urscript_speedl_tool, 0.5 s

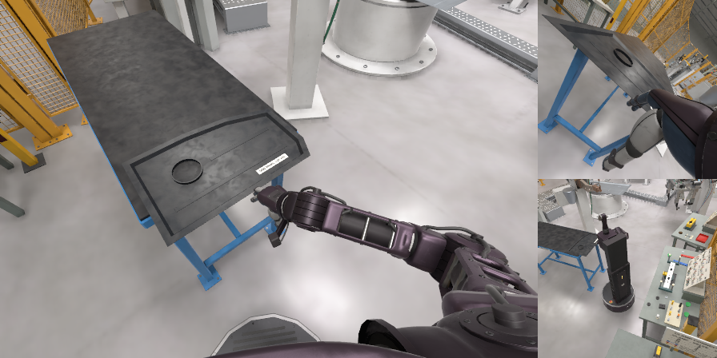R -6 576 299, -8 99 9, -62 -12 77, 81, tips 13 -10 103, 20 90 104, 5 89 105, -8 33 55, -18 32 51. Base. Head -8 55. Camera 605, 0 82 57, 100 0 0

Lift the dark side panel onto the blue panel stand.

speedl(in_tool([0.000, 0.135, 0.022, 0.00, 0.00, 0.00]), a=5)
rq_move(0)
set_thumb([0.000, 0.000, 0.000])
set_index([0.000, 0.000, 0.000])
set_middle([0.000, 0.004, -0.001])
set_ring([0.000, 0.000, 0.000])
set_little([0.000, 0.000, 0.000])
set_base([0.000, 0.000, 0.000])
set_head([0.00, 0.00])
